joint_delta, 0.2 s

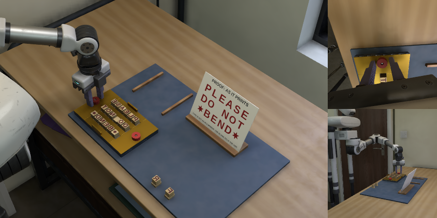R joints -76 104 101 119 82 73 -129, 646 132 43, 0 0 -100, 100 -4 0, 34. Torso joints 599. Base. Camera -46 -636 1036, 56 41 -72, 59 -81 0

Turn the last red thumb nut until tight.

R502500501496494501471466 B500500500
